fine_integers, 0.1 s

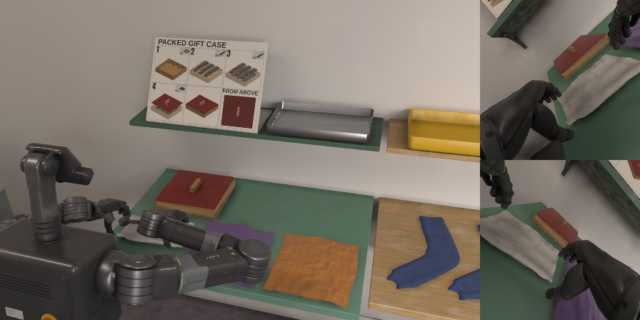R 455 -109 827, 26 0 -96, 96 11 26, 75, tips 15 1 125, 21 91 126, 4 92 125, -12 92 122, -28 93 108. L 456 92 828, 26 0 -96, -96 11 -26, 75, tips 15 -1 124, 21 -92 125, 4 -92 125, -13 -92 122, -28 -94 108. Base. Camera -593 -733 1788, 81 29 -50, 31 -95 -5
45470,-10906,82741,19600,21816,2631,7549,1516,128,12475,2105,9132,12573,376,9223,12515,-1243,9227,12170,-2781,9345,10769,45592,9186,82784,-19621,21817,-2688,7548,1486,-116,12440,2102,-9167,12530,381,-9161,12523,-1265,-9232,12167,-2773,-9354,10765,0,0,0

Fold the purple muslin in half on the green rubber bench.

45460,-10949,83256,19709,21900,2530,7593,1534,112,12469,2100,9152,12571,381,9235,12513,-1237,9237,12165,-2767,9392,10725,45541,9170,83236,-19668,21888,-2491,7554,1494,-127,12443,2097,-9216,12523,386,-9181,12524,-1261,-9251,12166,-2747,-9420,10711,6,-5,0
